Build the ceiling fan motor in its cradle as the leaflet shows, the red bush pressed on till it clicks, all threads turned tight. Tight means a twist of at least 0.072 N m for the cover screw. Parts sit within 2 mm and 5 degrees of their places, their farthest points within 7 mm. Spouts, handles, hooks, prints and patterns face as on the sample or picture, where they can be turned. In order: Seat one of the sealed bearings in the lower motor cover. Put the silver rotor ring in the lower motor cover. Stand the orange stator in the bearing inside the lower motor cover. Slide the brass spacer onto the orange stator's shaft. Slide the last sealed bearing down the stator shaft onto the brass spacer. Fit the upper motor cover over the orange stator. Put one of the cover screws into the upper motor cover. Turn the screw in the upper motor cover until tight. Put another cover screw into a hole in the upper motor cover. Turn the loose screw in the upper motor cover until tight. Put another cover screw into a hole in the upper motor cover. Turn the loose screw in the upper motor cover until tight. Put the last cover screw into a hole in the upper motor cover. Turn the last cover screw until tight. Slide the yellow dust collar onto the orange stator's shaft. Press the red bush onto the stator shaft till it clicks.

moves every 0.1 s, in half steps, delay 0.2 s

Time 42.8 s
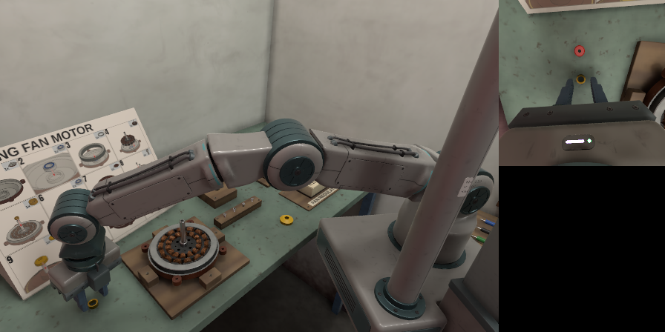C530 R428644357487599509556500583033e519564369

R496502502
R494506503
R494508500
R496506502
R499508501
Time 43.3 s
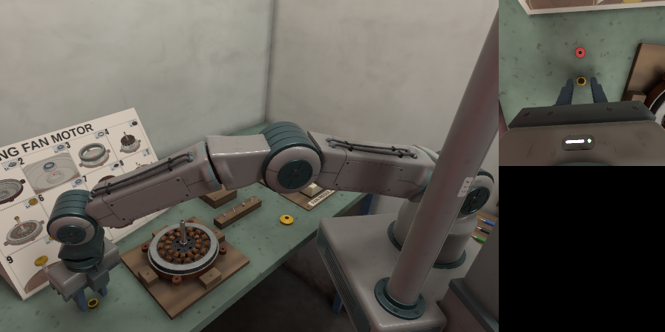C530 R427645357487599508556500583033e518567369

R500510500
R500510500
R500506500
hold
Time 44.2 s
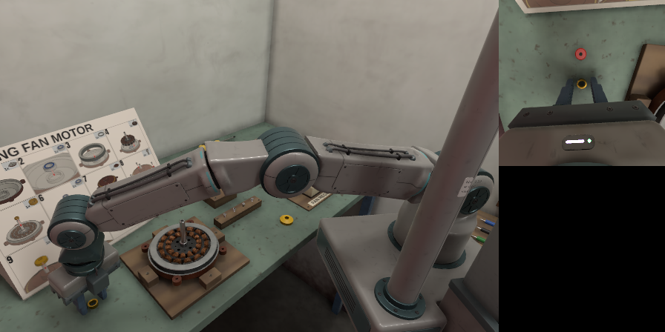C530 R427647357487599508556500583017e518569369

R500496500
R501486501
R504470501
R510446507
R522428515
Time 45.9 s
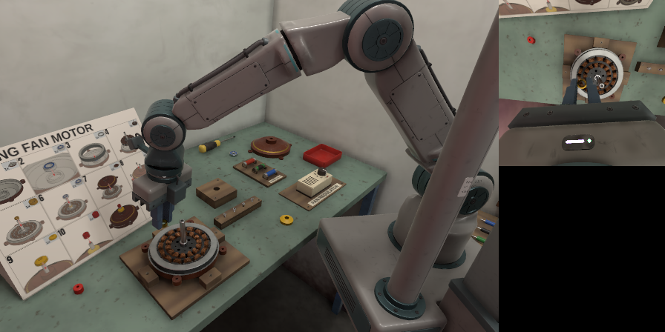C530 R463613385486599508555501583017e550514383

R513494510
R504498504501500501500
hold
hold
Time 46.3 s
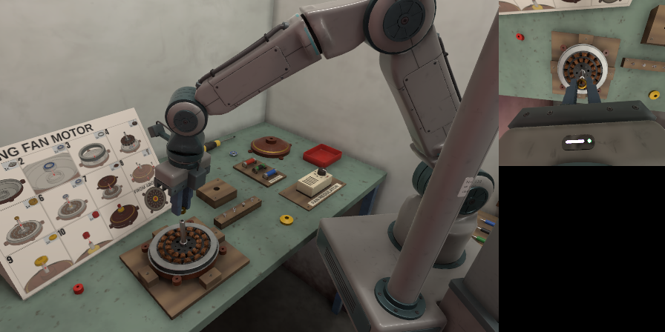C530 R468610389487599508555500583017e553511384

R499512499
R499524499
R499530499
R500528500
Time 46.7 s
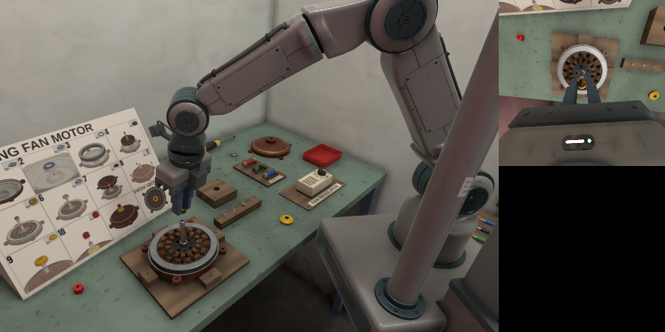C530 R468612389486599509555500583017e552512384

R500526500
R500528500
R500538500
R500550500
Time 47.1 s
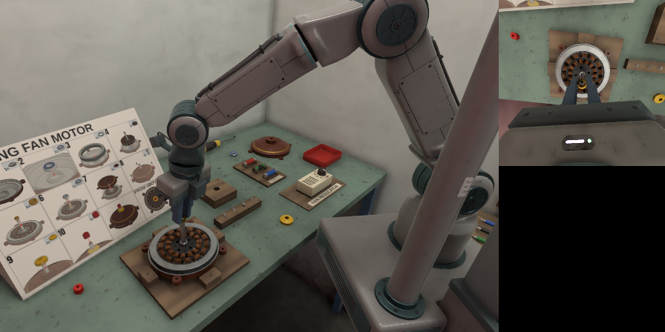C530 R468618389486599509555500583017e550514384

R501558501
R501554501
R501538501
R500522500
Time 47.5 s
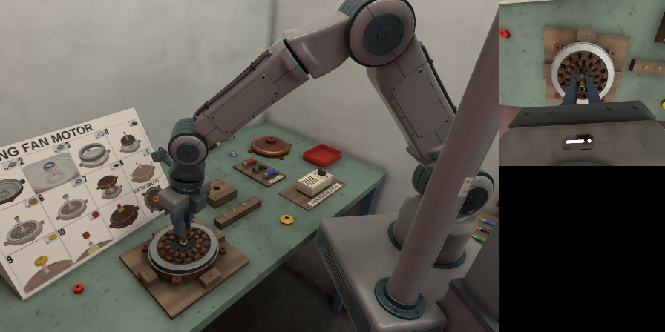C530 R468628389486599509555500583017e545518383

hold
hold
R500500500
hold
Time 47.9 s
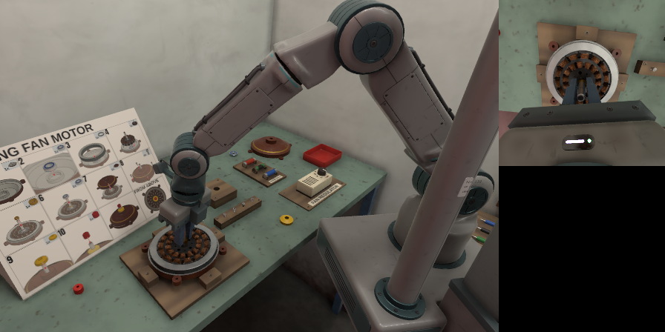C530 R468632389486599509555501583017e544519383

R500500500500500500513
hold
hold
hold
R500498500
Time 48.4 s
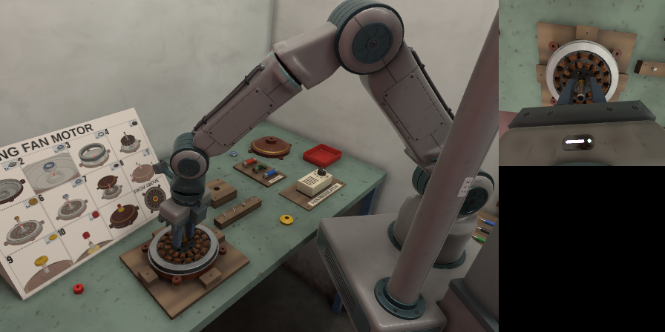C530 R468632389486599509555500583030e544519383

R500486500
R501470501
R500444506
R500422514499500499500
R498406531
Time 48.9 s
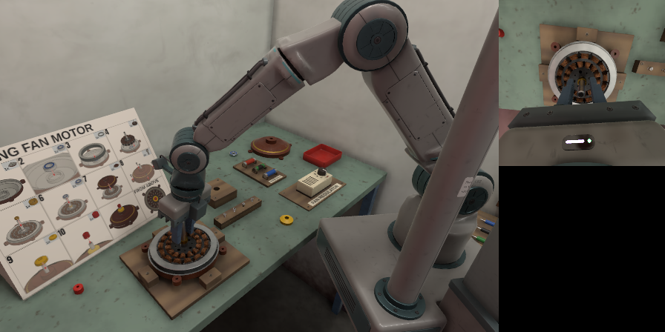C530 R468627389486599509555500583030e546517384

R500408550498500496500
R497426574
R499452592498500496500e508494535
R499480606497500497500e496504540
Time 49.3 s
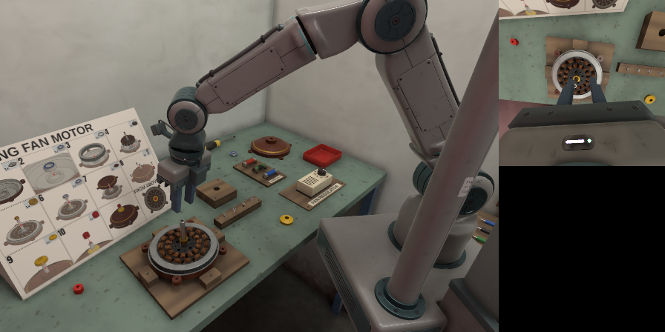C530 R468609399488599508555500583030e552512389

R498500610497500497500
R499518612498500496500
R499526609
R503530607499500499500
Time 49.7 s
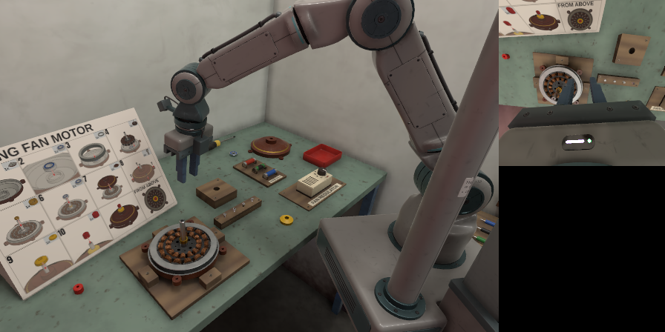C530 R467607421490599506555500583030e550513398

R505530609497500497500
R508532609
R509534607498500496500
R513532606
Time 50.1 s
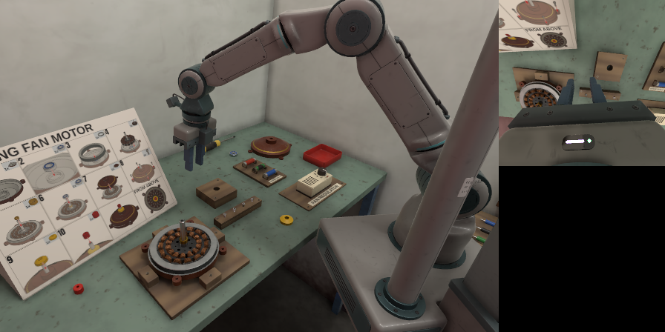C530 R468614443493600504555500583030e546519410

R517530607499500499500
R520532607499500499500
R522532605497500497500
R524532605498500496500
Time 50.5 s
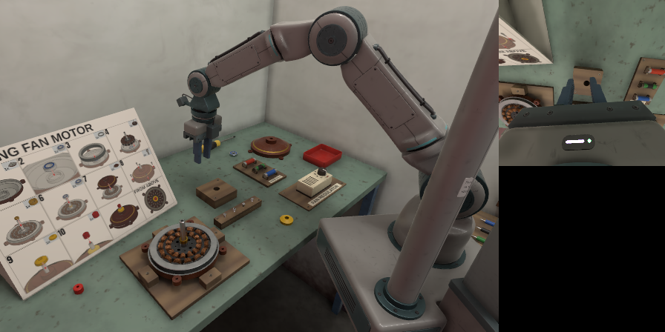C530 R471620465494600503555500583030e544526422

R529530604
R533530602500500497500
R533532602497500497500
R536534602
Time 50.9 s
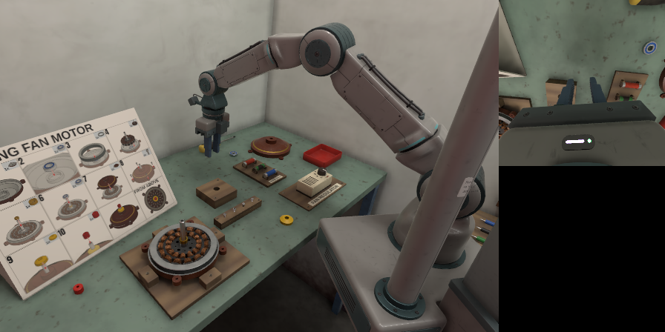C530 R477626486497600502555500583030e543535435

R538534602499500499500e502558557
R537532601500500497500e503566555
R536534599
R533536594499500499500
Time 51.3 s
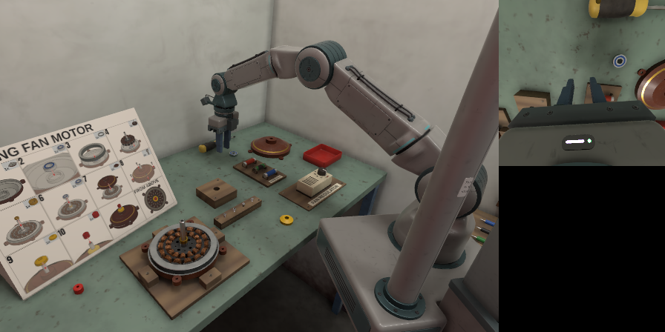C530 R484633506499600500555500583030e543548447

R531534581
R520528555
R511522532
R505512513
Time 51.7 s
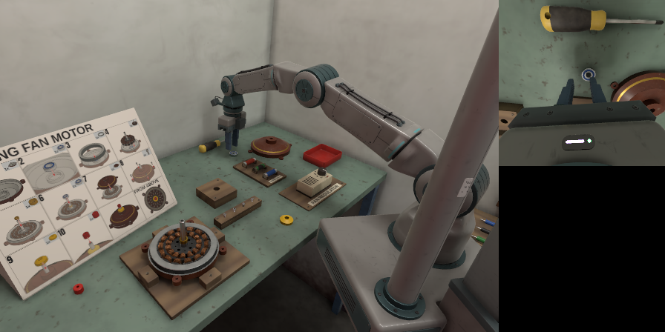C530 R490640523500600499555501583030e546563458

hold
hold
hold
hold
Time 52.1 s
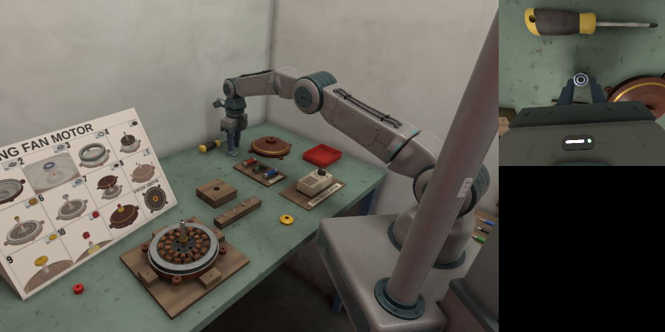C530 R491642525500600500555501583030e546565459

R500500500501500499516
R501502499
R500506497
R501510496
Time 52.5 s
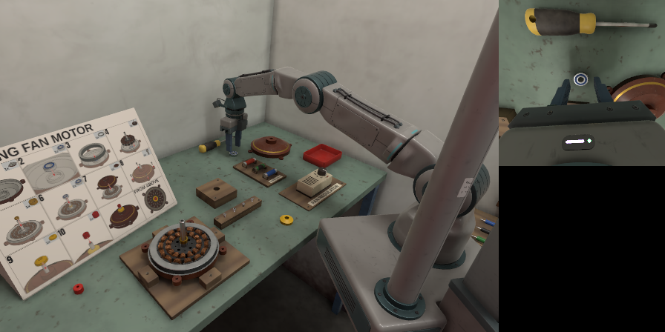C530 R491642525500600500555500583046e546565459

R501510496
R500510497
R500508500
R500510500
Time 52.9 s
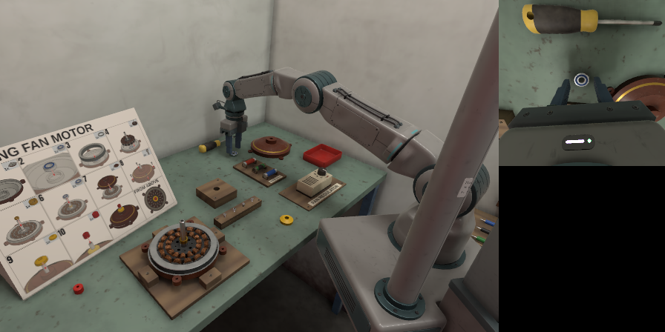C530 R491644524500600500555500583046e546565459

R500510500
R501510499
R501510499
R500510500
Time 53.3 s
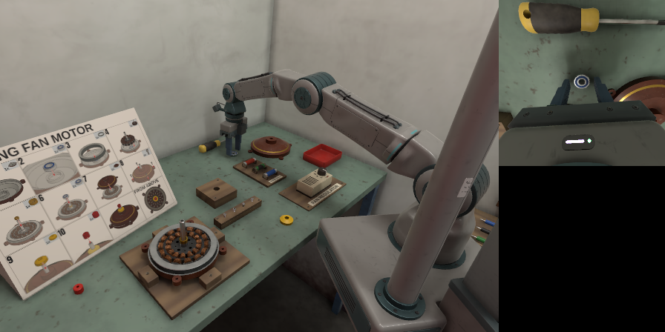C530 R491646524501600500555500583046e545566459

R500510500
hold
hold
hold
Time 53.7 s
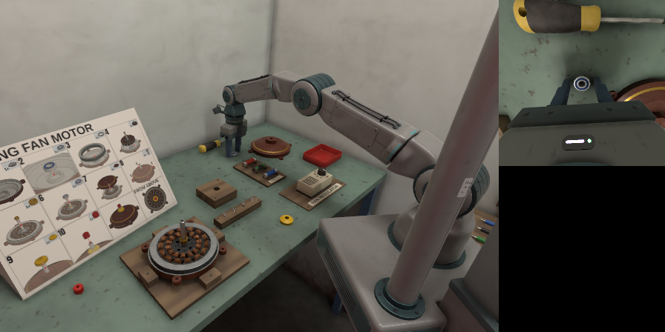C530 R491648524500600500555500583046e545567459

R500500500500500500460
R500500500500500500460
R500500500500500500460
hold
R500494497
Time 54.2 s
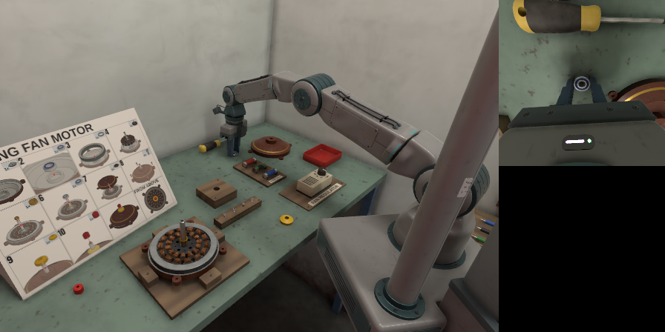C530 R491648524500600500555500583031e545567459

R500484492
R496470472
R490458444
R485454417
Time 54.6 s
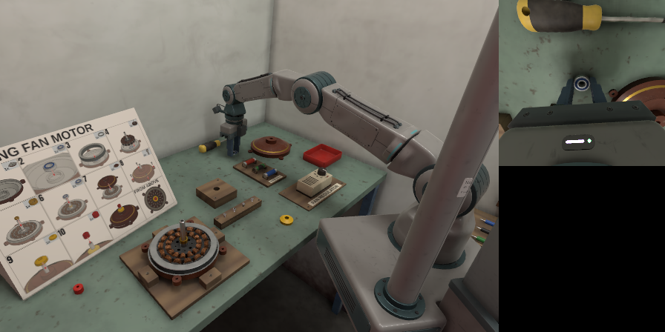C530 R491645522500600500555500583031e545562457

R483456401
R484460394
R484462392
R483462390
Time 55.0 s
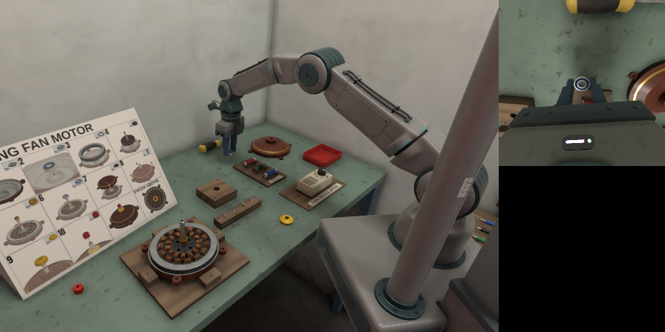C530 R487636503500600501555499583031e544544446

R483464390
R481466392
R481468392499502499500
R480468390e499458434
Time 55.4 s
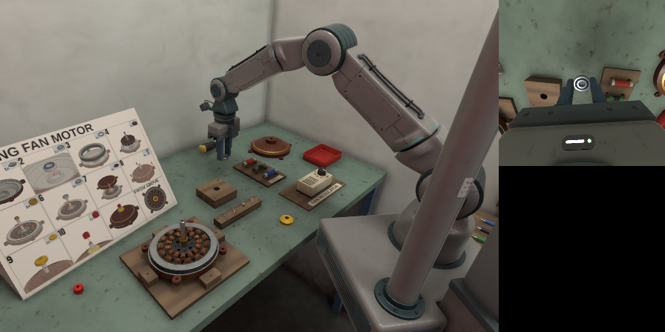C530 R483629481500600501555500584031e545531433

R481470389e502460433
R481470389e505464436
R483470390
R483470390
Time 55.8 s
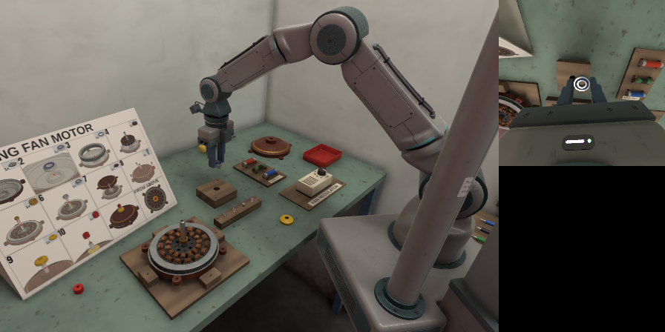C530 R479623458500600500556500583031e546523419

R483470390
R481470392
R481470392
R481470389
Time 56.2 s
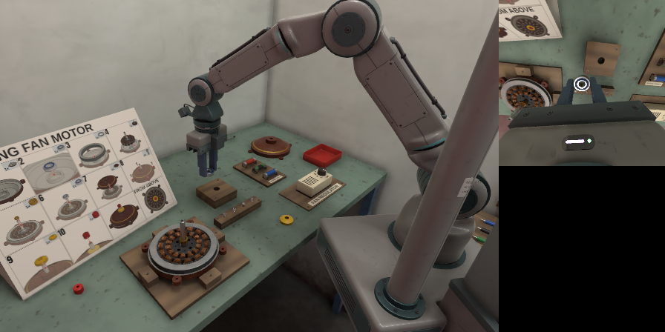C530 R476617436500600500556500583031e547517408

R481470389
R481470389
R481470389
R483472393
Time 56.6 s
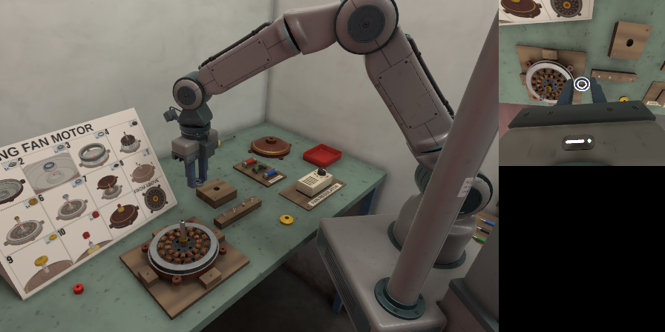C530 R472611413500600500556500583031e549515398

R483472401
R488478420
R490484444
R495492468
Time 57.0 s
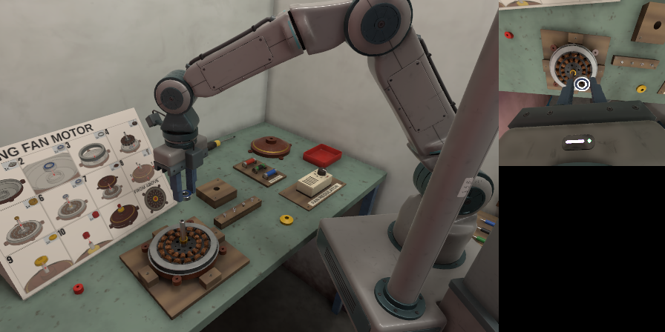C530 R468606393500600500556500583031e549514390

hold
hold
hold
hold
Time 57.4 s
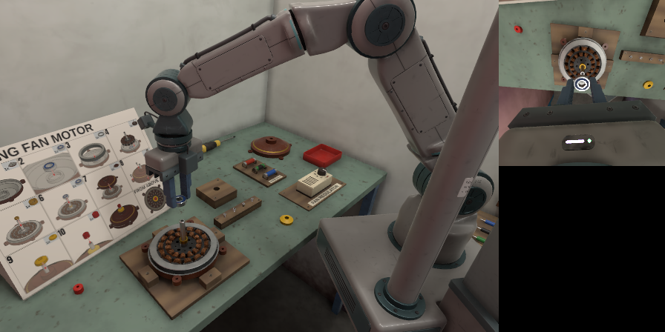C530 R468605389500600500556500583031e549514389

hold
R503512500
R503526500
R504544498e488510492
R504552498
R504546498
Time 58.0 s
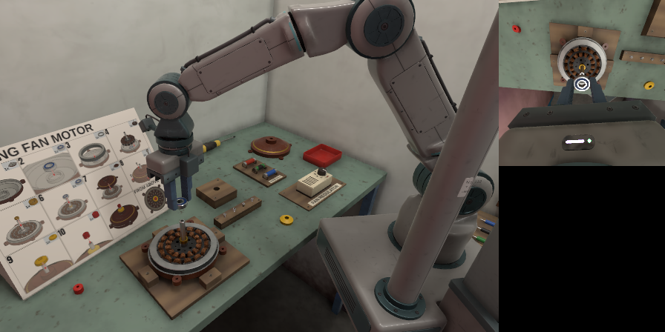C530 R468608389500600500556500583031e548515388

R501532501
R501528501
R501530501
R501540501
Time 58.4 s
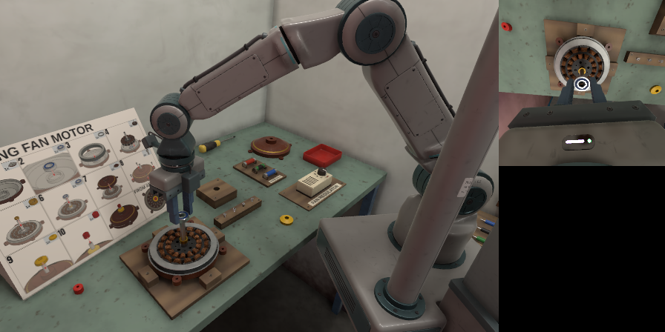C530 R468617389500600500556500583031e545518388

R501546501
R501542501
R501526501
R501510501
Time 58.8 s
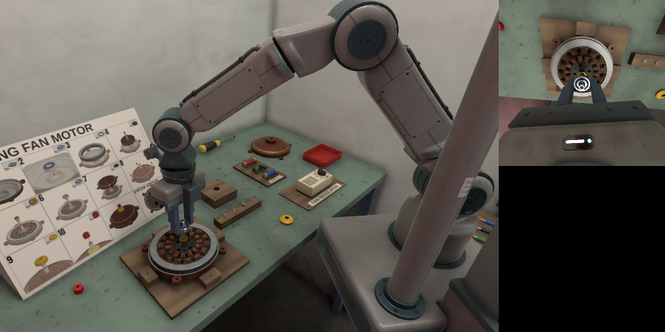C530 R468625389500600500556500583031e542520388

hold
R501502501
hold
R500500500
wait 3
R501500501500500500510
R501500501500500500507
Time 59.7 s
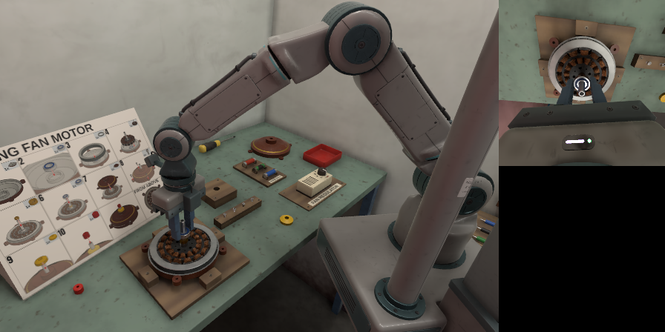C530 R468627389500600500556500583031e542521388

hold
hold
hold
R500490500
R501482499
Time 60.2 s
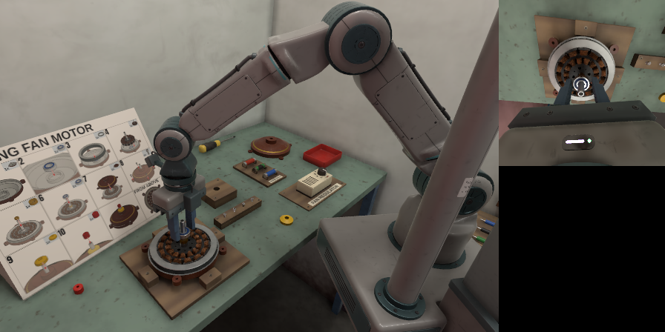C530 R468627389500600500556500583038e542521388

R501482499
hold
hold
hold
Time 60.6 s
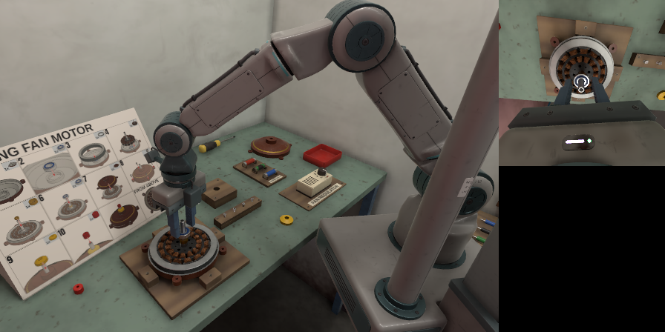C530 R468624389500600500556500583038e543520388

R501502501500500500478
hold
R500506500
R500510500
R500514500
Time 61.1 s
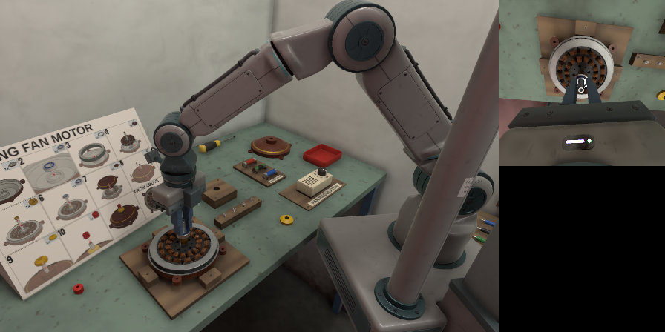C530 R468625389500600500556500583016e542520388

R500518500
R500522500
R501528501
R501532501
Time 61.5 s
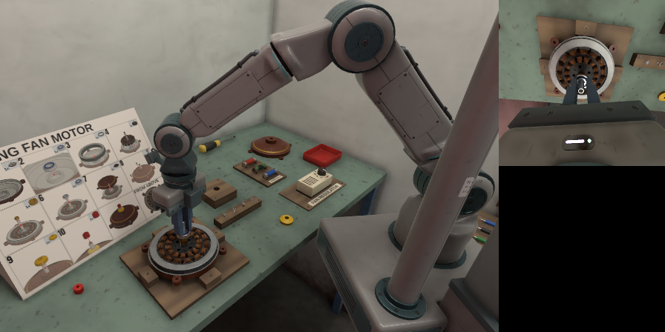C530 R468625389499600500556501583016e542520388

R501534501
R501534501
R501536501
R501534501
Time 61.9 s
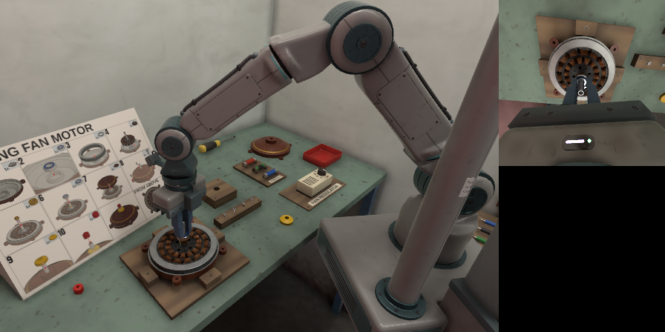C530 R468627389499600500556501583016e541521388

R501534501
hold
hold
hold
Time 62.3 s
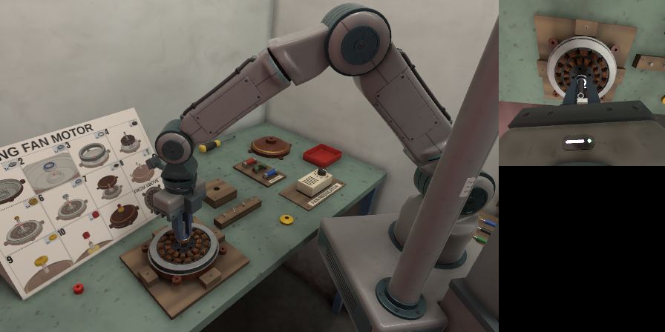C530 R468629389499600500556501583016e541522388

R501532501
R501516501
R501502501
R501500501
R501498501
hold
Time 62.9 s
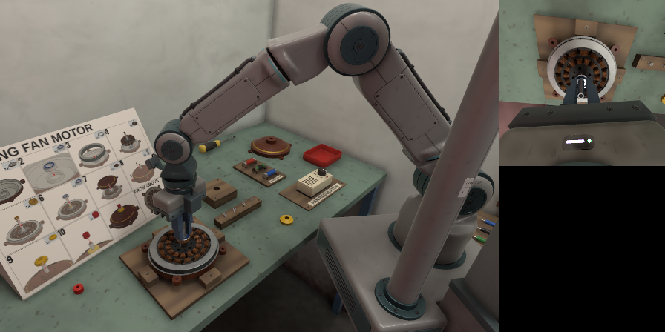C530 R468629389500600500556500583016e541521388

hold
R500486500500500500540
R500470503500500500540
R503442514500498500526
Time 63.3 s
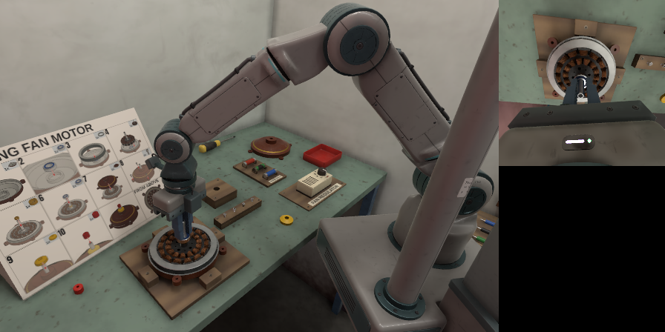C530 R468628389500600500556500583034e541521388

R507424528
R512418555500496500500
R518430580500494500500
R522452603500492500500
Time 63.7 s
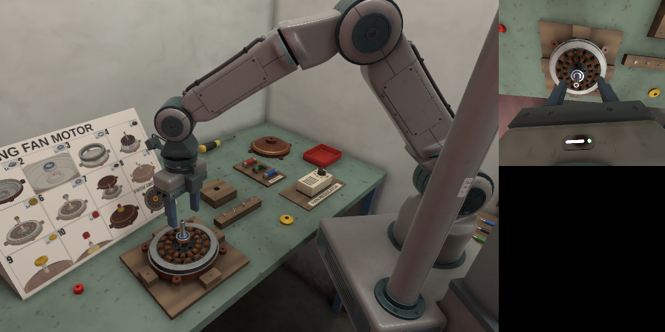C530 R470614395500600500554500584060e547516391

R525472611500492500500
R525488614500492500500
R525500614500490500500
R526508615500490500500
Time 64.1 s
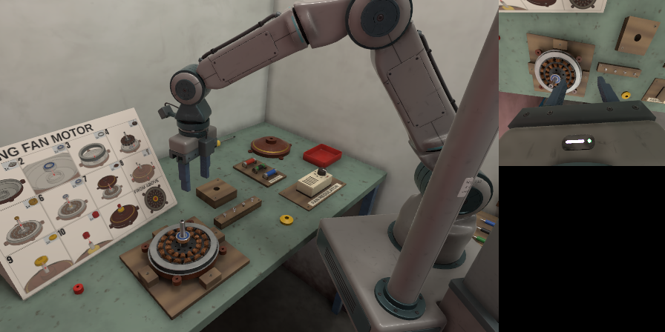C530 R474607416500600500550500587060e552512400

R528512614501492499500e500508541
R529514615501492499500e500510541
R529514612500492500500e500512547
R533514614500492500500
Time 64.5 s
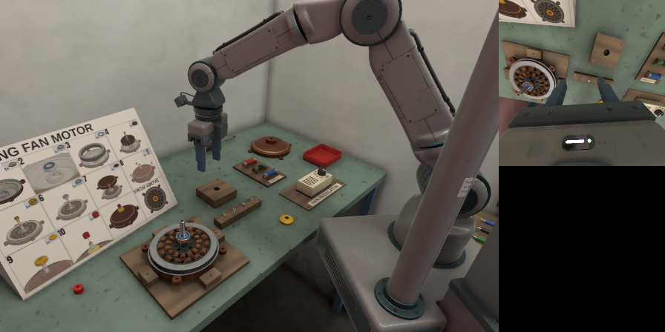C530 R479608437500600500545500589060e553513407

R535514612501492501500
R539516611501492501500
R539514611500492500500
R543512609500492500500
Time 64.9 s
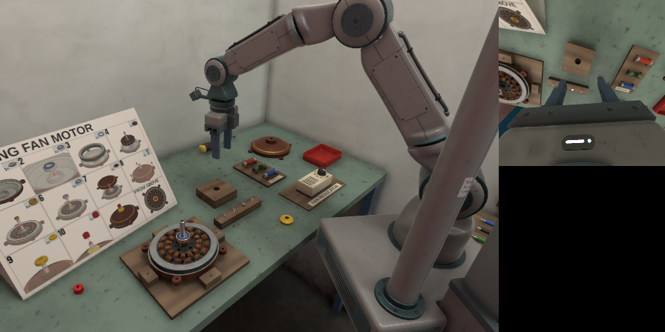C530 R487612462500600500538500592060e554516420

R544514608500490500500
R547514608501490501500
R550514607501492501500
R551514606500492500500
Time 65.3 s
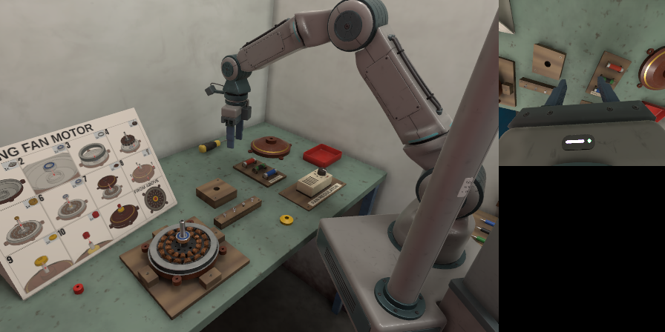C530 R496614485500600500532500595060e556521432

R554514603500492500500
R555516602500492500500
R558516602501492501500
R558518602501490501500
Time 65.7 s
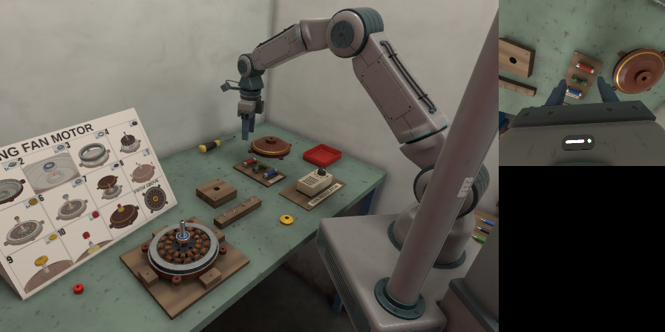C530 R507617506500600499527500596060e559527444

R558522602501490501500e514546555
R555528599500492500500e513554556
R555534596501494499500
R549544588
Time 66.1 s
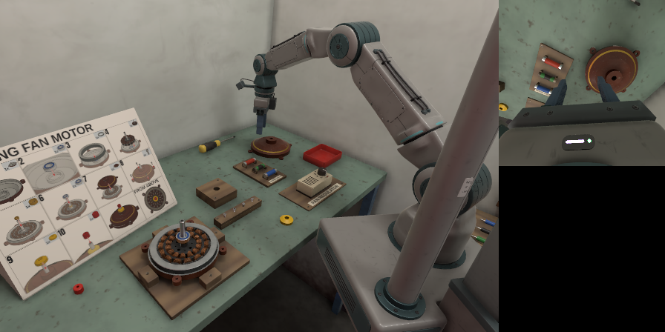C530 R519622526500600500521500598060e563536456

R542550572501496501500
R524546545
R512536519
R503520506
